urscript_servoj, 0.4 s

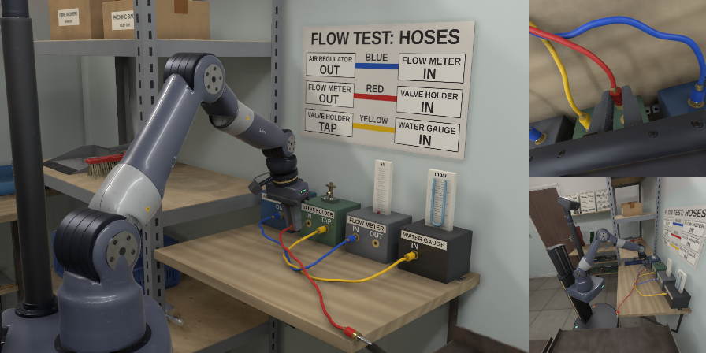R joints -39 47 67 -4 51 14, 533 372 913, 24 12 -96, -46 89 0, 14. Torso joints 470. Base. Camera 82 -961 1345, 26 94 -21, 96 -27 1
servoj([-0.6862, 0.8280, 1.1621, -0.0715, 0.8873, 0.2460])
rq_move(221)
set_torso([0.470])
set_base([0.000, 0.000, 0.0000])

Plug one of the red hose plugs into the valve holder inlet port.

servoj([-0.6827, 0.8535, 1.1178, -0.0694, 0.9067, 0.2407])
rq_move(254)
